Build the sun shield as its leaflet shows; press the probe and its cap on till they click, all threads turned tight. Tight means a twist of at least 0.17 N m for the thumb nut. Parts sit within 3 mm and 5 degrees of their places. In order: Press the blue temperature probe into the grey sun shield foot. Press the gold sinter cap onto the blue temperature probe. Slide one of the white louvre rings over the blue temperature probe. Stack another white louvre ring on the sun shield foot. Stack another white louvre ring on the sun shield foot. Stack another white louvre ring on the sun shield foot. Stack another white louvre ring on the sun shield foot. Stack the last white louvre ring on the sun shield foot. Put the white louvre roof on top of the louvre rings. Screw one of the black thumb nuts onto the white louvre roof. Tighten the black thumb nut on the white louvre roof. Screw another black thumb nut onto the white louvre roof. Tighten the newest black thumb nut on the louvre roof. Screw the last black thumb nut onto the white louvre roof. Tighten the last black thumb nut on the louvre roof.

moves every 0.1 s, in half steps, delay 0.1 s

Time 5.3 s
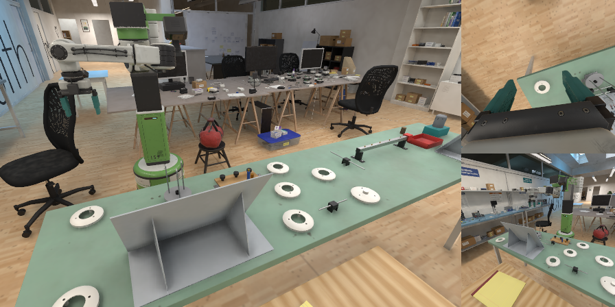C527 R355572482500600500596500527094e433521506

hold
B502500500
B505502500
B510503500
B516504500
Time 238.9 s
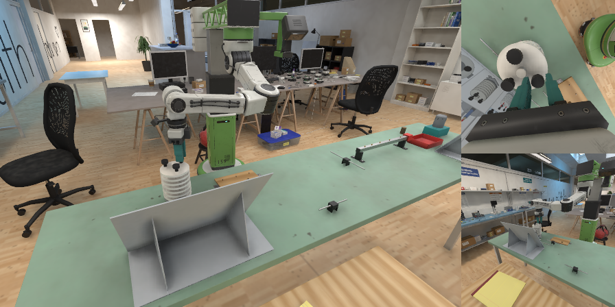C527 R452608456501600500491500600031e532556476

R500498500
R500500500500500500500
hold
hold
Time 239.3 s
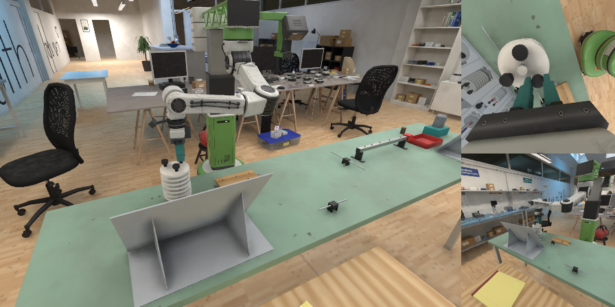C527 R452608456501600500486500599023e532556476

hold
R500500500500546500500e500486496
R500500500500594500500
R500500500500610500500e504478496
R500500500500610500500
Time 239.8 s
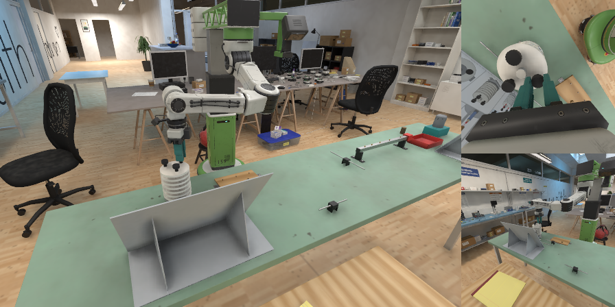C527 R452608456500600500530500595023e532553476

R500500502500612500500
R500500502500612500500e502480496
R500500502500612500500
R500500504500612500500
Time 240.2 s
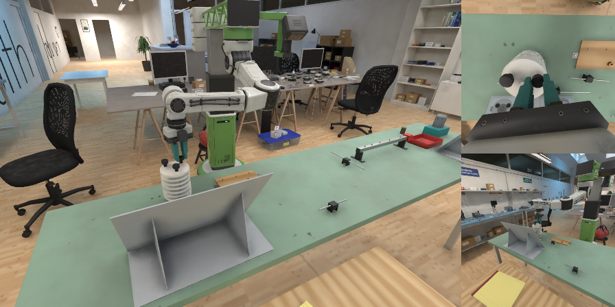C527 R452608455500600500591500541023e532549475

R500500504500612500500e502486498
R502500504500612500500
R502500504500612500500e506486499
R504500504500610500500
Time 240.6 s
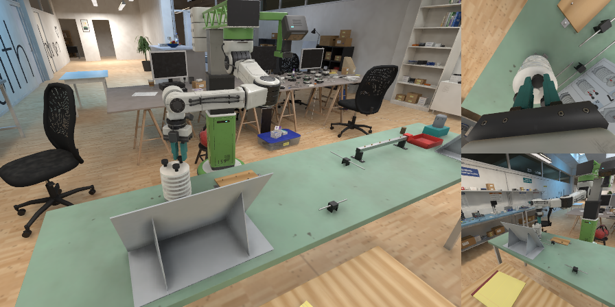C527 R452608455499600499592500460023e533546474

R504500504502610500500e506486499
R504500504502612498500
R504500504502612498500
R506500501500612498500e504490500
